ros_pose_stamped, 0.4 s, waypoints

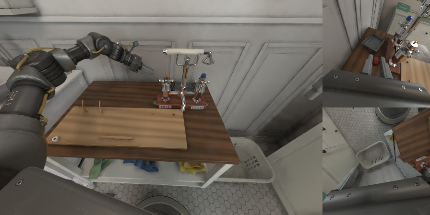R 473 -360 272, 0 0 -100, 0 100 0, 110. L 699 244 155, 29 -79 -53, -94 -35 1, 21. Base. Head 16 44. Camera 129 23 458, 69 20 -70, 27 -96 0
right_pose: {position: {x: 0.4729, y: -0.3597, z: 0.2718}, orientation: {x: 0.000, y: 1.000, z: 0.001, w: 0.002}}
right_gripper: {position: 0.1100}
left_pose: {position: {x: 0.6993, y: 0.2443, z: 0.1546}, orientation: {x: 0.720, y: -0.497, z: 0.397, w: 0.278}}
left_gripper: {position: 0.0206}
base: {forward: 0.0000, left: 0.0000, turn_left: 0.000}
head: {pan: 0.279, tilt: 0.771}

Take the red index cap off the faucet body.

right_pose: {position: {x: 0.4733, y: -0.3599, z: 0.2721}, orientation: {x: 0.000, y: 1.000, z: 0.001, w: 0.002}}
left_pose: {position: {x: 0.7083, y: 0.2573, z: 0.0537}, orientation: {x: 0.715, y: -0.504, z: 0.394, w: 0.282}}
left_gripper: {position: 0.0083}
base: {forward: -0.0001, left: 0.0000, turn_left: 0.001}
